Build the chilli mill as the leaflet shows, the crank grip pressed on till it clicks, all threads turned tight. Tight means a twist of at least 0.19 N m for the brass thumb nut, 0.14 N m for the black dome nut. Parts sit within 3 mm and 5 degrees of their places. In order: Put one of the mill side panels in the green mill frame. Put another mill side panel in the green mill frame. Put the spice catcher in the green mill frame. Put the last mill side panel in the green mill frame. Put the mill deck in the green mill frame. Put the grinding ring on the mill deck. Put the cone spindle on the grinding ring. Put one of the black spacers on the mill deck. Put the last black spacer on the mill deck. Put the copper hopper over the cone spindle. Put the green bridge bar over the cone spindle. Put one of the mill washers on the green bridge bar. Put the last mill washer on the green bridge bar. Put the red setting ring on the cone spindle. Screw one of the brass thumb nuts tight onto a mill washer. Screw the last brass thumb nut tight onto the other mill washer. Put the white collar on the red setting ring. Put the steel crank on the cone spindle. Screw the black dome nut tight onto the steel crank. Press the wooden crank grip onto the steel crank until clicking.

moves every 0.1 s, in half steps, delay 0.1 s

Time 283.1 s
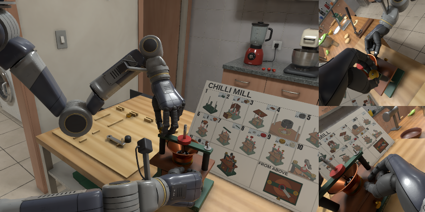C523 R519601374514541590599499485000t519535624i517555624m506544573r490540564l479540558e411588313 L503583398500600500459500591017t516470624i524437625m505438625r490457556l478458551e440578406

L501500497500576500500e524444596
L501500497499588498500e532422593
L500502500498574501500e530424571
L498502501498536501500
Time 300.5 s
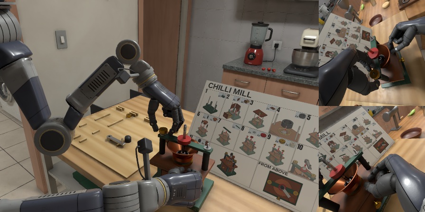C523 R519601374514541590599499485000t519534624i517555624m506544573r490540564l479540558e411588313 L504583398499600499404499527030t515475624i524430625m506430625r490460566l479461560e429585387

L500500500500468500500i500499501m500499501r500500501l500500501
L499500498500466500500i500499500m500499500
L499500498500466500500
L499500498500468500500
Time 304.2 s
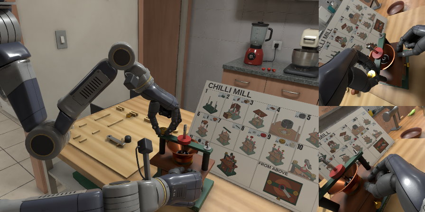C523 R519601374514541590599499485000t519534624i517555624m506544573r490540564l479540558e411588313 L503583396499600500400499496011t518465623i524443625m505436625r490458557l478459552e426586385

L499498503499538498500t498471487r500499499
L500498504500524500500t497472487i498510496
Lt495473487i498511496m501516493r500499499
hold
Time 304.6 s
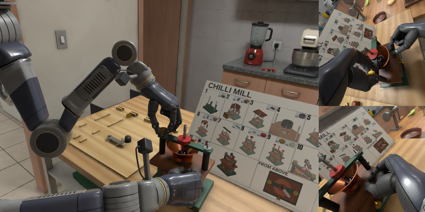C523 R519601374514541590599499485000t519534624i517555624m506544573r490540564l479540558e411588313 L503583396499600500402499519009t521464623i523443624m504436625r490458556l478458551e428585386

hold
Lt496486495i499506498m501508497
Lt500499500i500500499m499500500
Lt500501500i500499500m500499500
Lt499502500i500498500m500497500
Lt499503500i500497500m500496500
Lt497508500i500490500m500492500r500501502l500501501
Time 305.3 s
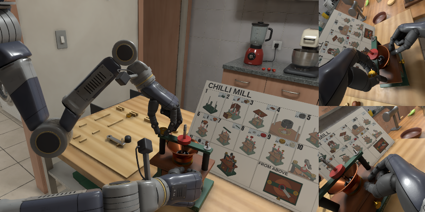C523 R519601374514541590599499485000t519534624i517555624m506544573r490540564l479540558e411588313 L503582396499600500402499518013t522466624i524441625m504435625r490457556l478458551e428585386

Lt495510500i500489500m501494500r500502506l500500503
Lt495508500m502499500r500502506l501502504
Lt496503500i500497500r500503504l501502506
Lr500500504
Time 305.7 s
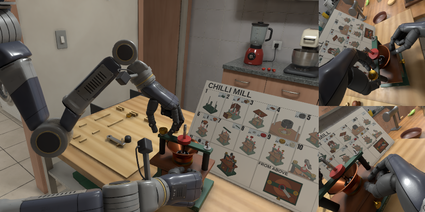C523 R519601374514541590599499485000t519534624i517555624m506544573r490540564l479540558e411588313 L503582397499600500402499518030t518474624i524431625m505428625r490459559l478459553e428585386

Ll500501504
Lr500499503l500500502
Lr500500502
hold
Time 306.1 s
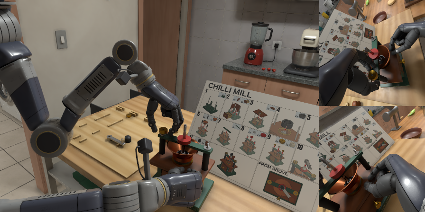C523 R519601374514541590599499485000t519534624i517555624m506544573r490540564l479540558e411588313 L503582397499600500402499518031t515476624i524430625m506430625r490460565l478461559e428585386

hold
L500500500500484500500t500498500m500501500
L501500502501470497500t500490499i500503500m500504499r500500499l500500499
L501500502501466497500t500498500i500501500m500501500r500500501l501500500
L501500502500466500500t501490498i499505500m500505499r500500498l501500499
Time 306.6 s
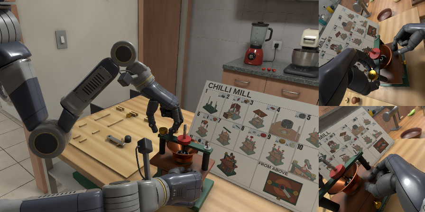C523 R519601374514541590599499485000t519534624i517555624m506544573r490540564l479540558e411588313 L503583397500600500400500507027t515473624i524430625m506431625r490460566l478461559e427586386

L501500502500466500500t500505501i500500501m500499501r500500501l500500501
L501500502500466500500
L501500502500464500500t499507501r500500501l500500501
L501500502501464502500t500503500i500499500
